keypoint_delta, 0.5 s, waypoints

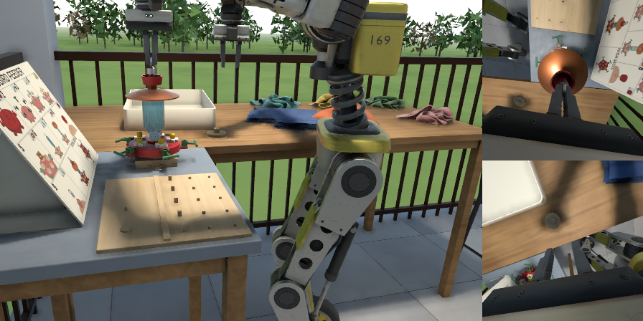R -32 114 1309, 0 100 0, 99 0 11, 36. L -228 87 1031, 0 100 0, -99 0 -15, 6. Base. Camera 1163, 1 32 95, 100 -3 0

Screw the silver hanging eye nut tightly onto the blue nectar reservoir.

R500500500500500500500500500 L500500500513500520486500480 B500500500
